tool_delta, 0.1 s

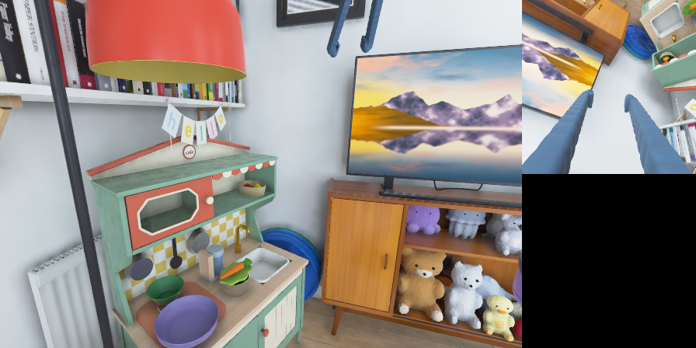R 316 -229 949, 7 67 74, -99 13 -3, 90. Camera 1209, 0 24 97, 100 1 0

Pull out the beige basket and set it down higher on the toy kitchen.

R515516521495510514490
